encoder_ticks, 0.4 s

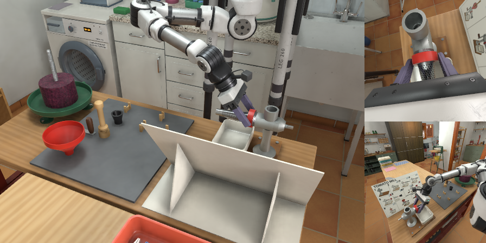R joints 69 97 -95 139 -70 48 -30, 554 135 979, -3 62 -78, 100 0 -4, 60. Torso joints 688. Base. Camera 1400 291 1558, -74 -34 -58, -41 91 -1
2838,3147,965,3624,1257,2589,1709,60,688,0,0,2048

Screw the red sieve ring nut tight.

2813,3127,965,3570,1348,2653,1692,48,688,0,0,2048
